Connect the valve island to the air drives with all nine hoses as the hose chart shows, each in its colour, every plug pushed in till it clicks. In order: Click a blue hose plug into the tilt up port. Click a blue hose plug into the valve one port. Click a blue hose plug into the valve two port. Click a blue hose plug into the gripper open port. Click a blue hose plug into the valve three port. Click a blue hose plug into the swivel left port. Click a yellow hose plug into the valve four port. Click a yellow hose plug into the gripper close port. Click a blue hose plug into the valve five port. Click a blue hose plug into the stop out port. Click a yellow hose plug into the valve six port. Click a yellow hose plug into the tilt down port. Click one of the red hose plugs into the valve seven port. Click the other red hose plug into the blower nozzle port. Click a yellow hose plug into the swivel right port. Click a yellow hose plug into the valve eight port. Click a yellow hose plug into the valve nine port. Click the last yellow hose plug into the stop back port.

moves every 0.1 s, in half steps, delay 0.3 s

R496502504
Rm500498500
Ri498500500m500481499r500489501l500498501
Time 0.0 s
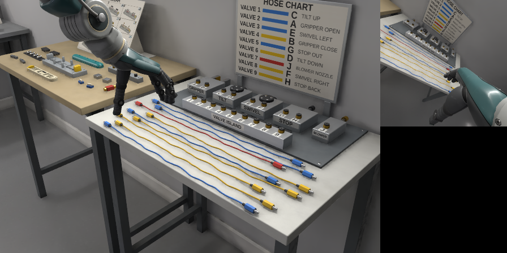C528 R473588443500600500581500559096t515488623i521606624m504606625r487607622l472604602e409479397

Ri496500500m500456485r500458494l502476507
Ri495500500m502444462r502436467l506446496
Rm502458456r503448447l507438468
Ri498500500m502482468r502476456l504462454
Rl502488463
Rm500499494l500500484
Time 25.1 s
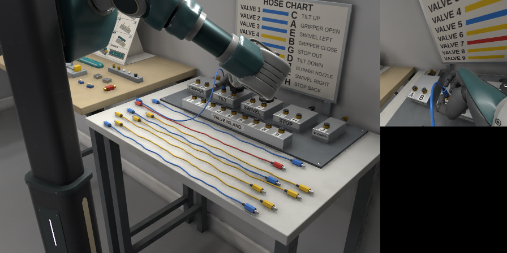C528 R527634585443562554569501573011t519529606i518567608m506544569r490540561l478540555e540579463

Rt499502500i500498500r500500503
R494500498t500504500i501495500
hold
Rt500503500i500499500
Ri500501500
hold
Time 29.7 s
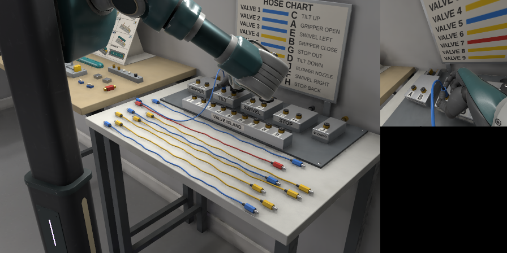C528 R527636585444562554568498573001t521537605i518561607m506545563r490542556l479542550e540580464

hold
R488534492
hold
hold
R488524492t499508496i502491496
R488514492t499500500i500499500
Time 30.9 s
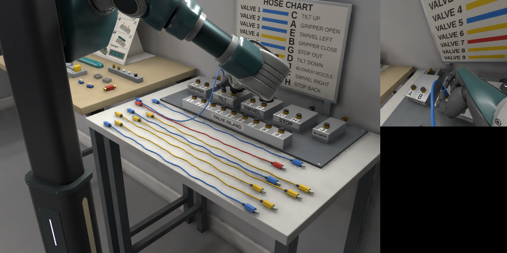C528 R527636585443563553568499573003t521536606i518562607m506545563r490542556l479542551e540580464

Ri500501500
hold
Re498502502
Rr501500500l500499499e504494506
R488512494e508488508
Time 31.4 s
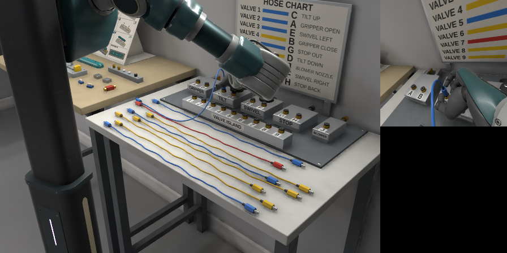C528 R527636585443563553568499573010t521531606i518566607m506545563r490542556l479543551e540580464

Re508490508
Rl499499498
Re502496506
hold
Re502494506
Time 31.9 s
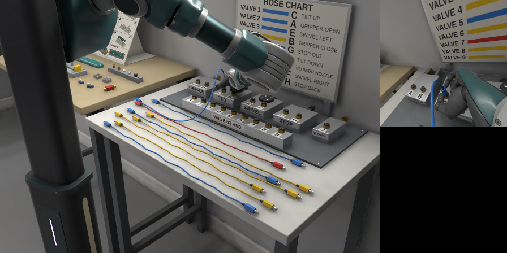C528 R527636585444563553568499573010t521531606i518566607m506545563r491542556l479542550e543575465

Rl500500499
R486510494e502498506
Re502498506
R486510494500502506500
Re498500506
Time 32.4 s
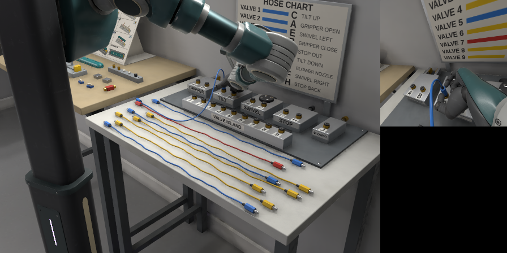C528 R528636585444563553568499573010t521531606i518566607m506545563r491542556l479542550e545571468

R484510496l499500500
hold
hold
R488482494500500504500t499497500i500502500m500499503r500499502l500499503
R492452490500496504500t498496500m500499506l499498504
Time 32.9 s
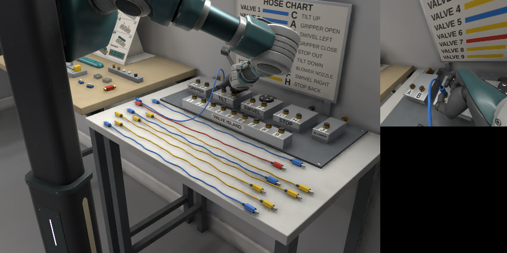C528 R528636584444563554569499573010t521531606i518566607m506545563r491542556l479542549e547567470

R502420490502484504500t497495500r500499506l500498507
R508410486500470502500m500500506r499499504l500499504
R498412490500456500500t498498500m500500506l501498503
R478422496498448496500t499503500i500498500m500499505r499499505l501499504
R458444502494446486500t499502500l501500503
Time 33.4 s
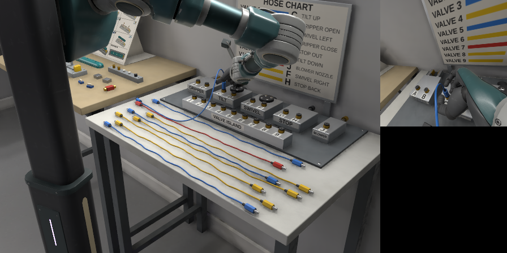C528 R527628583440562550564500576014t519527606i517568607m506544568r491541559l478540554e551559469

R446462508492448476500t500507498i501493497m500500499r499500501l500501500
R442476510494450470500t500499500i500499500m500500501r500500501l500500501
R444482512496450468500t501505499i501495499m500500499r500500499l500500499
R448488514498452466500t500498502i499502502m500500501r500500501l500500501
R448490516502454466500t500501500i500497500
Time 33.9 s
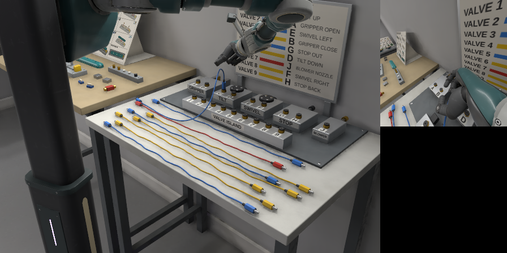C528 R520610582430569519525500597011t517529606i518565607m506543573r490540565l479539559e554538478

R448492514506454466500t499498501i499502501
R448494512508454466500t500499500r500500501
R448494512510454466500
R448494510514454468500i500501500
R448494508518454468500
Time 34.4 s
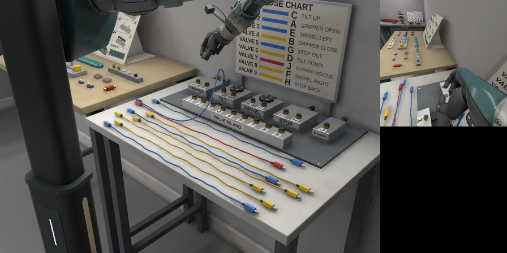C528 R508608585449586494486499599008t518530606i518563607m506543574r490540565l478539559e549526496

R450498506520454470500
R450496504522456472500
R448498502524456474500
R448496502526456476500
R448498498528454478500
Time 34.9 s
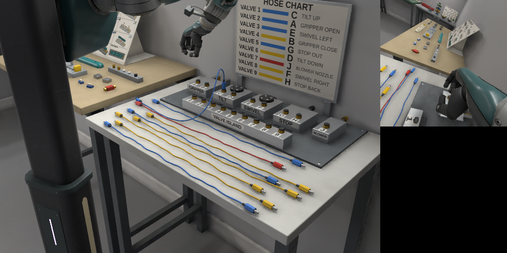C528 R495608588485599491442498581010t518529606i518565608m506544574r490540566l478539559e542518508

R448498498530454482500
R446500496532456484500
R446502496532456488500
R444502494532454490500
R444506494534454492500
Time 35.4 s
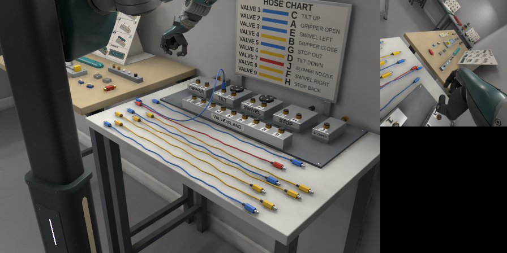C528 R482607590506599515413498550010t518529606i518565608m506544574r490540566l478539559e537515514

R444508494534454496500
R444516494532452498500
R446522494532452502500
R446532496532452504500
R448544496528450506500
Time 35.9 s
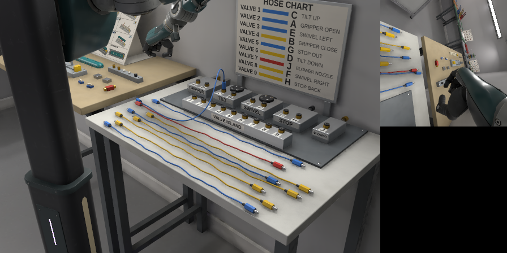C528 R468608590502588547400498509010t518529606i518565608m506544574r490540566l478539559e538523516

R452558500516446504500
R454572500506446502500
R456580502502456502500
R464582500502468500500
R474570500502482500500
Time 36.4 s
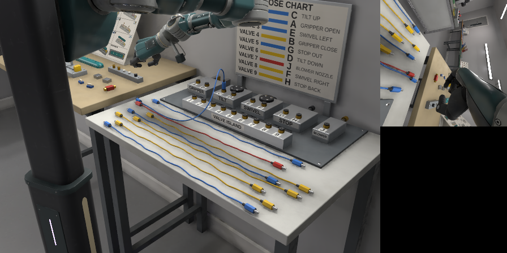C528 R454618590475575561407498463010t518529606i518565608m506544574r490540566l478539559e536553513

R480552500
R488528500
hold
R498500498
hold
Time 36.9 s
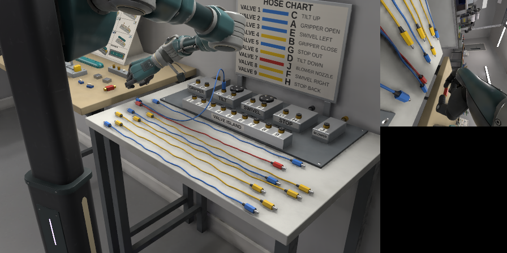C528 R445637590459573554419498441010t518529606i518565608m506544574r490540566l478539559e523569518

R498502500
R496514508500502498500
R492530512500502496500
R492540514500502496500
R494542510
R496536504
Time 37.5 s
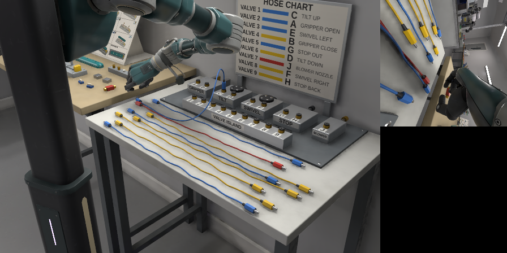C528 R445639591460574554419498442010t518529606i518565608m506544574r490540566l478539559e521570518

R498524500
R502512494
R504504490
R506500488
R506498488
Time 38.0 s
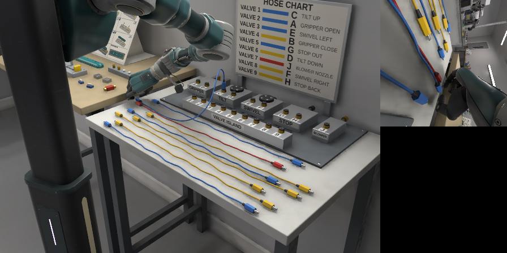C528 R444649593461574554418500442010t518529606i518565608m506544574r490540566l478539559e515575520

R506498488
R506500488
hold
R500500496
hold
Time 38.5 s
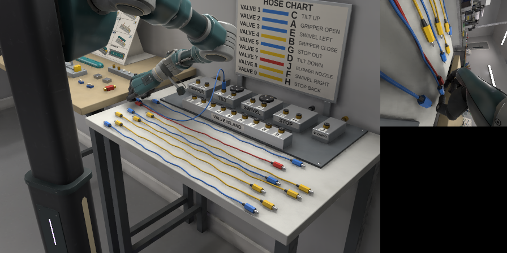C528 R446650591461574555418500442010t518529606i518565608m506544574r490540566l478539559e518575518

hold
hold
hold
R498504500
R498510500
R496512498
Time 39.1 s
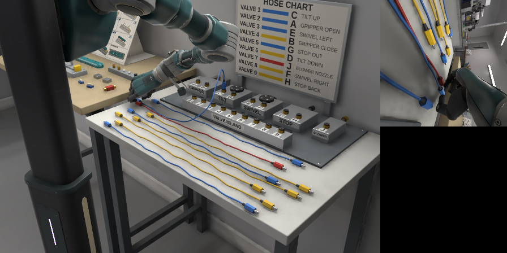C528 R447650590461574555418500442010t518529606i518565608m506544574r490540566l478539559e519575517

R496512498
R498498498i500501501
Ri499501502
Ri499501502
hold
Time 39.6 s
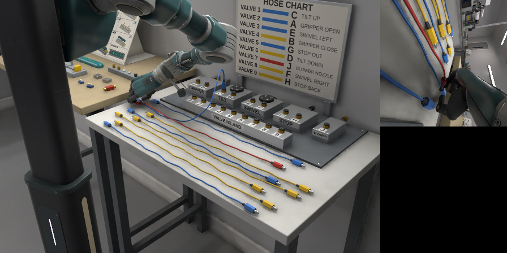C528 R447651590461574555418499443010t518529606i518564606m506544574r490540566l478539559e518576517

R498500498
hold
R500502496
R504506494i500500499
R506510492
R504510494500500498500
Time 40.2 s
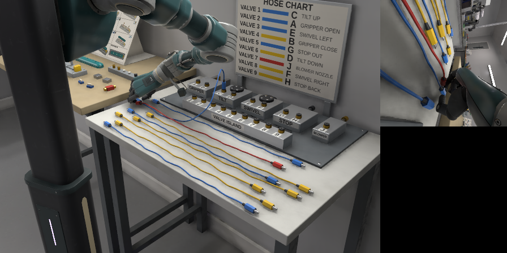C528 R447651590461574555418500442011t518529606i517565609m506544574r490540566l478539559e518576517

R502510496
R500512496
Rt500505501i500496501
Rt500505500
Rt500504500
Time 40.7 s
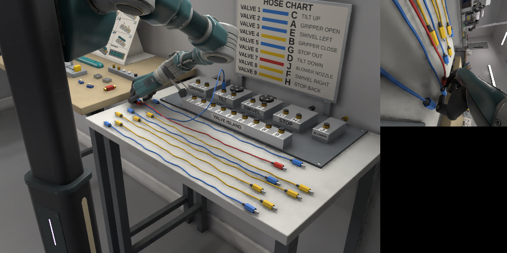C528 R448651589462574555418500443011t518529606i517566607m506544574r490540566l478539559e519576516

Ri501496501
Rt500501500i501495500
Rt500501500
Rt500502500i501495500
Rt500502500
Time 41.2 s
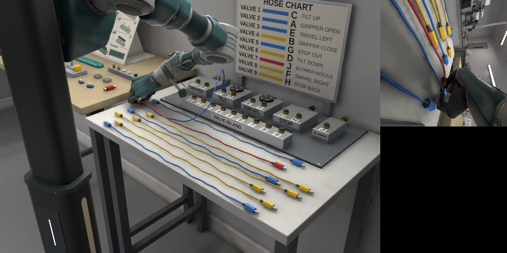C528 R447651589461574554418499443005t518534606i518563607m506544574r490540566l478539559e518576516

Rt500502500
Rt500499499i500498499
Rt501506496i502492496m500500498r500501498l501500499
Rt502513492i503486492m500500497r500500497l501500497
Rt502516490i503484491m500500497
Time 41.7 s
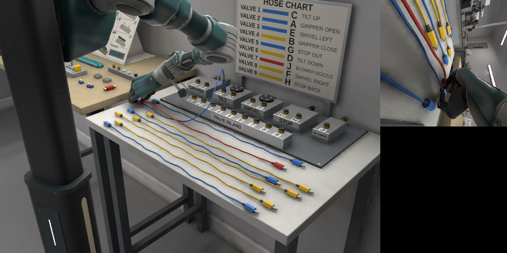C528 R447651589461574554418499443002t518536607i518561608m506544574r490540566l478539559e518576516

Ri503483491m500500497r500500497
Rt502517490m500500497r500500497l501500498
Rm500500497l501501498
Rm500500497r500500497l500500498
Rm500500497l500500498
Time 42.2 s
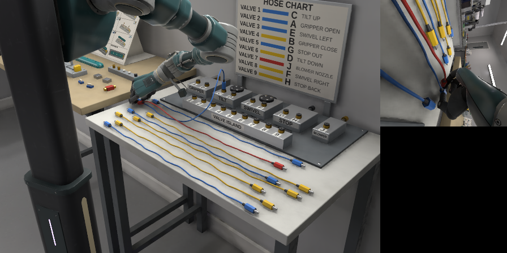C528 R447651589461574554418499443002t518535606i519560607m507544570r490540563l479539556e518576516

R502500494
R504474494m500500497r500501497l500501498
R504446494498508496500
R502420494488524490500t502514492i502487493m500501498l500501498
R504416488478536486500t501508496i501492497r499501499
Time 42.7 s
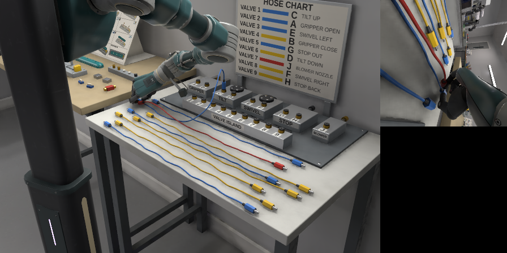C528 R448650589462575554418500443002t517535606i518560607m507544565r490540559l479540553e519576516

R504420488472542486500t502510495i502491496m500501499l500501499
R502452490480530492500t499498503i499499504m500499511r500499509l500498508
Rt499501503i499499503
R498500496t500503499i500498500m500500509r500500507
R498500500498500500500t502512493i502490493m500501499r500501499l501501500
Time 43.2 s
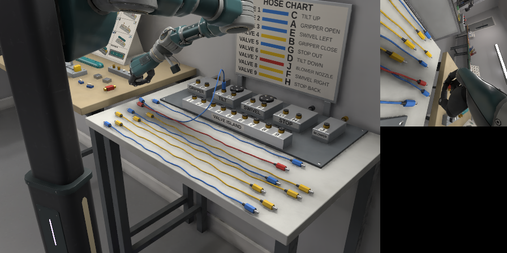C528 R451631587483586549406501466000t518542604i520552605m507545563r490541557l478541551e529556519

Rt502508495i502493495m500500497r500500497l501501497
Rt501502499i500498499m500500497r500500497
Rt500501499i499499500m500500497r500500498
R498508502504496502500t500499499i499501500m500500498
R498520506510492504500t500494500i499506500m500500501r500500501l500500501
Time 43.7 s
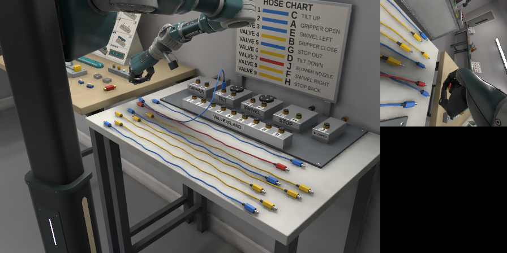C528 R451631587484587547405500468000t518542606i521552607m507544571r490540563l479540557e530553520

R498526508516488506500t500488500i499512500m499500505r500500502l500499502
R498524508520482508500t500488502i498512501m499500505l500499504
R498522506522480510500m500500502r500500502l500500502
R498522504524480512500t500497500m500500501r500500502l500500502
R498518504518486510500m500500501r500500502
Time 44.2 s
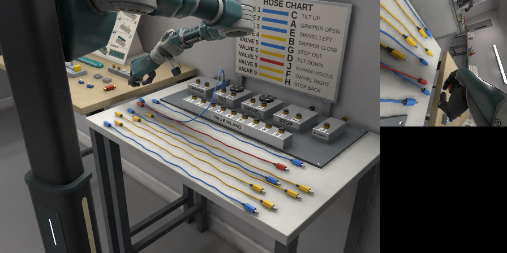C528 R451635588478582553408500461004t517534606i518561607m506544572r490540563l479539557e529559518

hold
hold
hold
R496502500
R496514504498498498500
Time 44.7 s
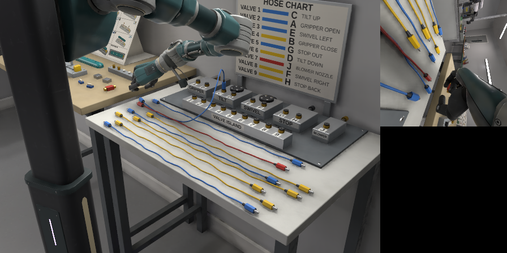C528 R450638590465572560413500450012t517528606i517566608m506543574r490540566l479539560e527570513

R494530510496494496500
R492540512494494496500
R494542508
R496536504
R498526498500500498500
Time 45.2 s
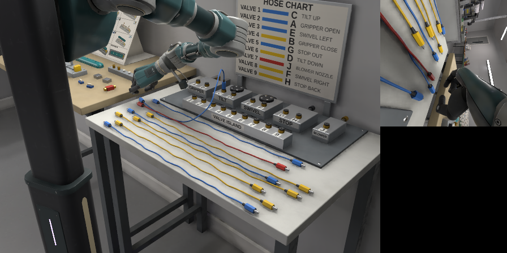C528 R450643591465573558415500448012t517528606i517566608m506543574r490540566l479539560e525571514

R502512494
R504502492
R504500490
R504500490
hold
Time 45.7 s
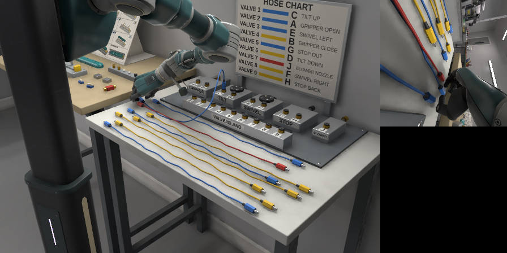C528 R450650592465575557415500448012t517528606i517566608m506543574r490540566l479539560e520575516

R498498496
hold
hold
R498502500
R498508500
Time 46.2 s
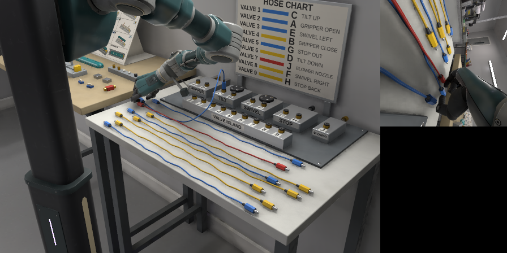C528 R451650590465575557415500448012t517528606i517566608m506543574r490540566l479539560e521575515

R496514498
R498516498
Rt500502500i500497500
Rt500505500i500496500
hold
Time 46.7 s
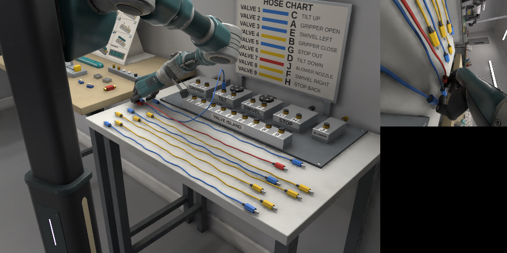C528 R451651590465575557415500448011t517528606i517566608m506543574r490540566l479539560e520576515

Ri500496500
hold
R502508498t500501500i500496501
Rt500501500
Rt500502500i500496500
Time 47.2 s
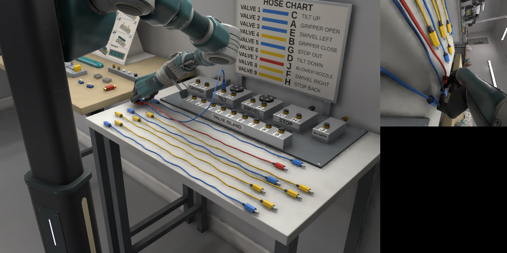C528 R450651590465575556415499448005t517533606i518563607m506543574r490540566l479539560e520576515

Rt500502500i501495500
Rt500501500i500499499
R502510496t501504497i501493496m500500499r500500499l500500499
Rt502511493i503487492m500500497r500500497l501500497
R502508496t503516490i504483490
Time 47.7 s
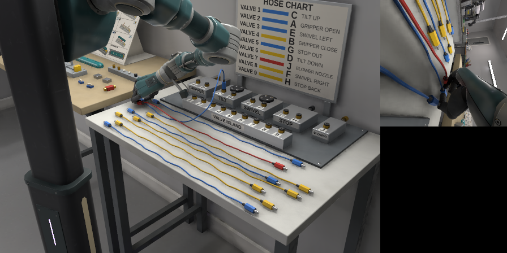C528 R450651590465575556415499448003t517535607i518561609m506543574r490540566l479539560e520576515

Rm500500497r500500497l501501497
Rt502517490i503483490m500500497r500500497l501500497
Rm500500497
Rm500500497r500500497l500500498
Rm500500497r500500497l500500498
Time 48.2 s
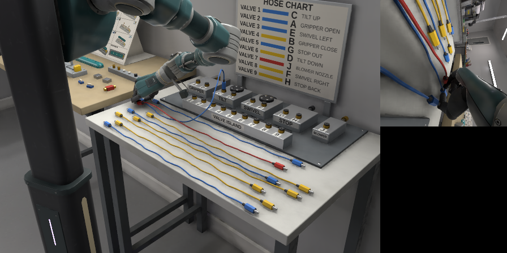C528 R450651590465575557415500448002t518535606i518560607m506544571r490540562l479539557e520576515

hold
Rm500500497r499501498l500501498
hold
R504500494
R504476494t502517489m500501498r500501499l500501499
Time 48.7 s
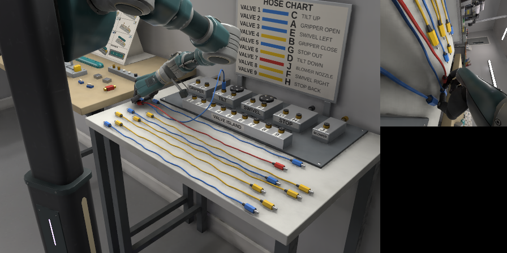C528 R450651590465575557415499448002t518535606i520560607m506544566r491540558l479539553e520576515

R506446494496506496500
R502422494486522490500t502514491i501486492r500501499l500501499
R502416490478536486500t502510494i500490495m500501499r500501499l500501499
R504422488472542488500t502511494i501490495
R506430488468544490500t501509496i501492497r500501499
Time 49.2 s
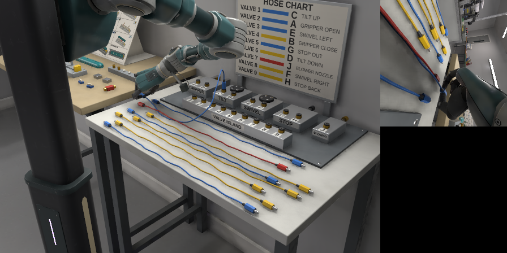C528 R452644590469577556413500451003t517535606i520560608m506545563r490542557l478541552e524572515

R508436490466546492500t501511495i501490496
R508450492472540494500t499498503i498500504m500498512r500498510l501497509
R502474496484520498500t499501503i497500503
R498492496494506500500t500500501i499500501
R498500498t501510495i501492495m500501501r500500501l500501500
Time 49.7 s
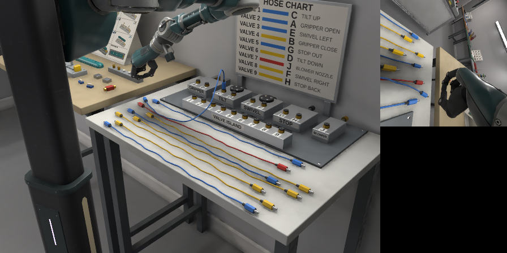C528 R455625587495592539401500488000t518541604i521551605m506545562r490543556l478542551e531544522

Rt501511493i502490493m500500497r500500497l501500497
Rt501505497i501495497l501501497
Rt500502499i499499499m500500497
R496510502502498500500t500499499i499501500m500500499
R496528506506496500500t500494501i499506501m500500501r500500501l500500501
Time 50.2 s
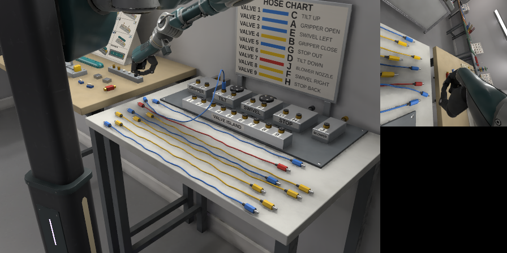C528 R455623586498594535400500493000t517542606i520551607m506543572r490540563l479539557e531538523

R494538508512490502500t500489500i498512500m500499503r500500502l500500502
R494534508520482502500t500489501i498513500m500499503
R494528506524478504500t500492501m500500502r500500502l500500502
R494524504526476506500t500496500m500501502r500500502
R494524504526476506500l500499501
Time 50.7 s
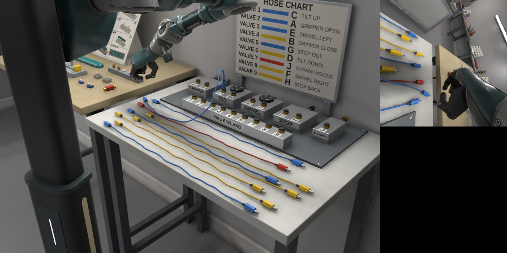C528 R454629588495591541401500488003t517534606i518560608m506543572r490540564l479540558e530544523

R496524504526476508500t500500499
R494526506524476508500i500499500
R494528506522478508500
R494520506516484506500
R496510502508494504500i500499500
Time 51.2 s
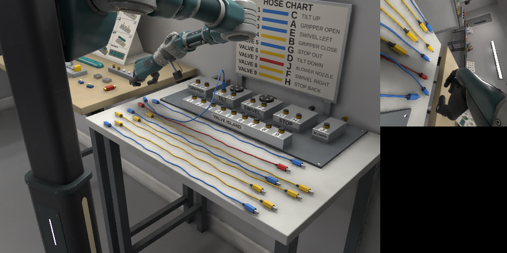C528 R453635590479579558406500467012t517528606i517567608m506543574r490540566l479539559e531561515

hold
hold
R498502500
R500514504500508500500
R500526510500516500500
R498536510502516498500
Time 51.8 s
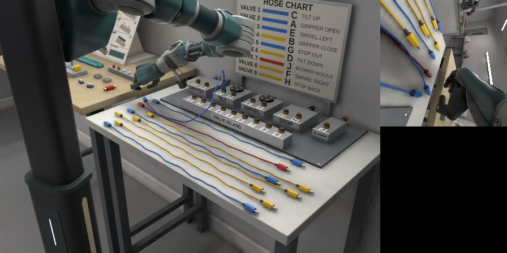C528 R453639591471572563409500459011t517529606i517565608m506543574r490540566l479539559e528570511

R498536508502512498500
R498532502500506500500
R500522500
R500512494
R500502490
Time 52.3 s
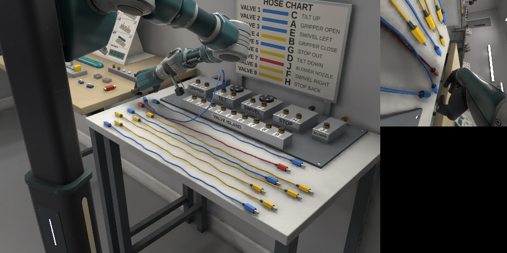C528 R453646594478572566405501468011t517529606i517565608m506543574r490540566l479539559e526574511

R500498488
R500498488
hold
hold
hold
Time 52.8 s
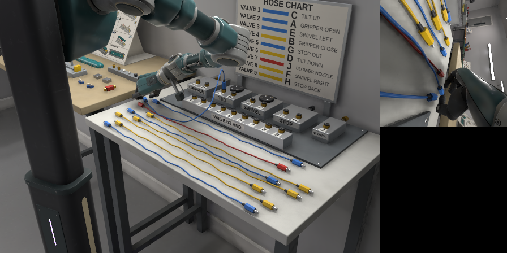C528 R454649592478572566405500469011t517529606i517565608m506543574r490540566l479539559e526576509

R496506498
R498518498
R498522498
R498518498
R498512498t502504501i501495500
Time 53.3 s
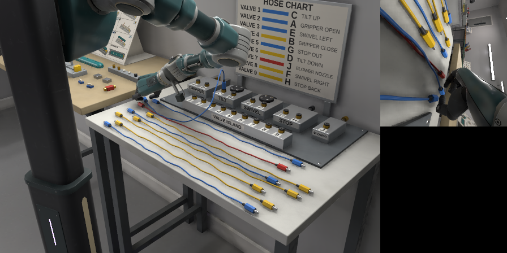C528 R454650591478572566405500469011t517529606i517565608m506543574r490540566l479539559e526576509

R498508498
hold
Rt502502500i501495500
Rt501502500
hold
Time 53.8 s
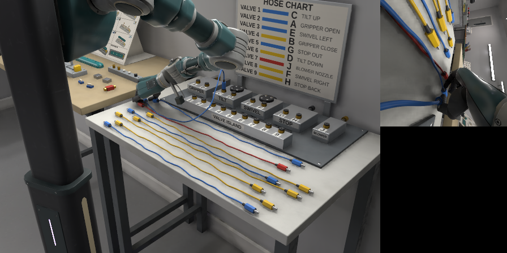C528 R454652592478572566405500469006t516532606i518563607m506543574r490540566l479539559e524578509

Rt501501499i500498499
Rt501507496i501491496m500500497r500500498l500501498
Rt502514492i503486492r500500497l501500497
Rt502516491i503484491m500500497
Rt503517491i503483491m500500497r500500497l501500498
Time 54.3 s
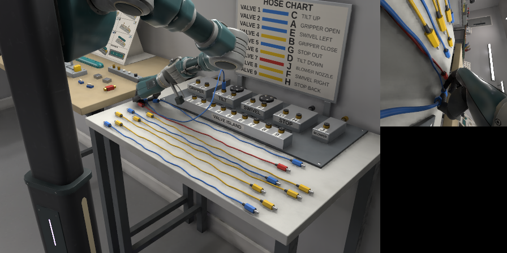C528 R454652592478572566405500469004t517534606i518561607m506543574r490540566l479539559e524578509

Ri501484492m500500497r500500497l500500498
Rm500500497l500500498
Rm500500497r500500497l500500498
hold
Rm500500497r500501497l500501498
